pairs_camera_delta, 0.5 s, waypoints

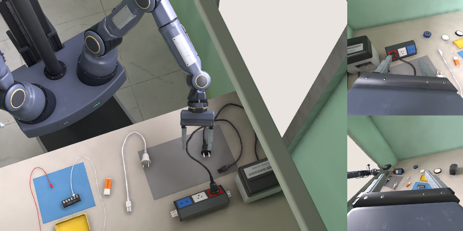R -564 81 1357, 85 52 -8, -52 85 7, 110. L 79 104 1488, -1 99 16, -100 -3 9, 73. Base. Camera 1588, -1 -41 -91

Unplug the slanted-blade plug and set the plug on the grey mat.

R: position x=+0 y=+0 z=+0 rotation rx=+0.0 ry=+0.0 rz=-0.1 | L: position x=+42 y=+83 z=+11 rotation rx=+10.7 ry=-11.0 rz=-14.9 grip=-9 | base forward=+0 left=+0 turn_left=+0.0
